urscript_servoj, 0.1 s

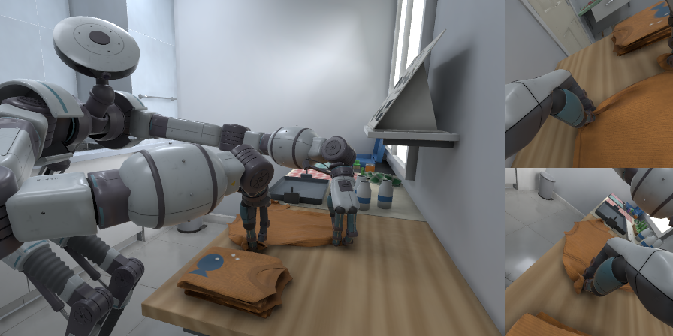R joints 103 55 -70 103 102 -64 -42, 714 -174 21, 1 2 -100, 13 99 2, 0, tips 21 45 154, 32 62 155, 5 59 153. L joints 117 7 -80 45 105 -63 -49, 943 -127 22, 0 -1 -100, -18 98 -1, 0, tips 21 -46 154, 31 -62 155, 5 -61 154. Torso joints 285. Base. Camera 816 -886 358, -15 97 -19, 99 15 1
servoj([1.8064, 0.9572, -1.2228, 1.7897, 1.7837, -1.1180, -0.7362]) # right
rq_move(255) # right
set_thumb([0.021, 0.045, 0.154]) # right
set_index([0.032, 0.062, 0.155]) # right
set_middle([0.005, 0.059, 0.153]) # right
servoj([2.0381, 0.1182, -1.3971, 0.7822, 1.8345, -1.1011, -0.8622]) # left
rq_move(255) # left
set_thumb([0.021, -0.046, 0.154]) # left
set_index([0.031, -0.062, 0.155]) # left
set_middle([0.005, -0.061, 0.154]) # left
set_torso([0.285])
set_base([0.000, 0.000, 0.0000])

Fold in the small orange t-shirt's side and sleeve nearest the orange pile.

servoj([1.8032, 0.9560, -1.2236, 1.7863, 1.7849, -1.1157, -0.7398]) # right
rq_move(254) # right
set_thumb([0.025, 0.083, 0.137]) # right
set_index([0.028, 0.038, 0.143]) # right
set_middle([0.007, 0.049, 0.148]) # right
servoj([2.0355, 0.1159, -1.3963, 0.7749, 1.8355, -1.1007, -0.8684]) # left
set_thumb([0.026, -0.083, 0.137]) # left
set_index([0.028, -0.038, 0.143]) # left
set_middle([0.007, -0.050, 0.148]) # left
set_base([0.000, 0.000, -0.0001])
